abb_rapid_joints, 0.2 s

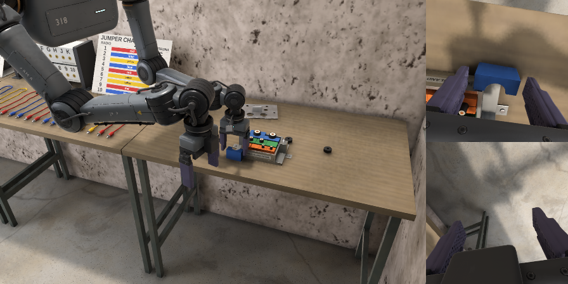R joints 29 -10 -12 78 -7 -109 23, 564 -81 219, 0 0 -100, 0 -100 0, 94. L joints 3 0 -3 87 32 -90 72, 441 268 46, 0 0 -100, -98 -20 0, 75. Torso joints 707. Base. Camera 1020 -637 775, -50 67 -55, 81 59 -3
T_ROB_R: MoveAbsJ [28.9,-9.8,-12.5,78.2,-7.3,-108.6,22.6], vmax, fine, tool0;
T_ROB_R: g_MoveTo 94.0;
T_ROB_L: MoveAbsJ [3.1,0.0,-2.9,87.4,31.9,-90.4,72.3], vmax, fine, tool0;
T_ROB_L: g_MoveTo 74.9;
Set_torso [707.1];
Set_base [0.0,0.0,0.0];

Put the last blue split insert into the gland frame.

T_ROB_L: g_MoveTo 34.9;
Set_base [0.1,0.0,0.0];
